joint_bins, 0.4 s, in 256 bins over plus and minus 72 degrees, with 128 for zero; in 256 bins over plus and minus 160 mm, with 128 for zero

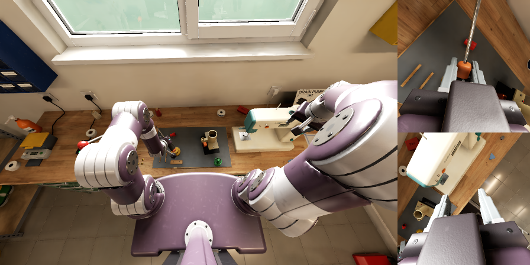R joints 43 -16 18 118 1 38 -1, 305 -410 447, 27 -23 -93, -67 -74 -2, 56. L joints 2 16 75 95 -1 -46 35, 414 197 127, 64 1 -77, 45 -82 37, 27. Torso joints 891. Base. Camera 9 -3 891, 52 -1 -86, -2 -100 0

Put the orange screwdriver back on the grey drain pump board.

128 128 128 128 128 128 128 151 135 143 110 117 125 178 91 45 128 128 128 128
